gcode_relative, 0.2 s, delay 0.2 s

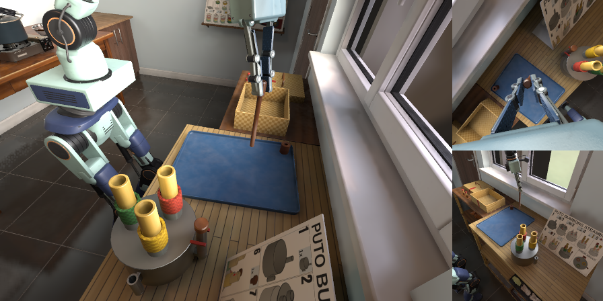R 627 -172 381, 21 -15 -97, -58 -82 0, 19. Base. Camera 634 -643 586, -12 75 -66, 98 20 6

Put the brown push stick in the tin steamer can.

G91 G1 X-20.6 Y-38.7 Z23.1 A0.3 B-0.4 C-7.5 S0.0
